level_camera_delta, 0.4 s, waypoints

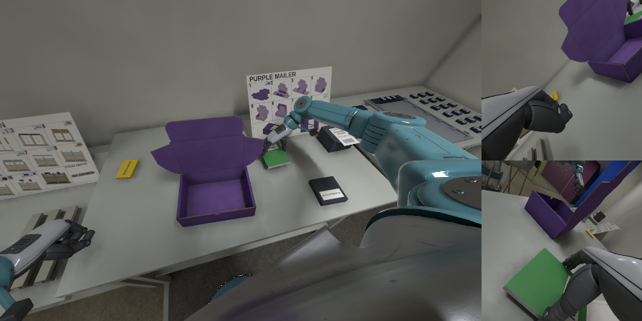R 141 523 487, -3 100 -1, -95 -4 -30, 96, tips 15 -13 123, 21 103 125, 4 103 125. L -385 432 99, 0 99 14, 8 14 -99, 0, tips 34 -64 102, 21 -42 64, 5 -40 64. Base. Head -29 50. Camera 559, 0 77 64, 100 0 0

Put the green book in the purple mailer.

R500342499500500500490t501534505i499478504m500488501 L500499499t500499499i500500500m500500500 B500500500
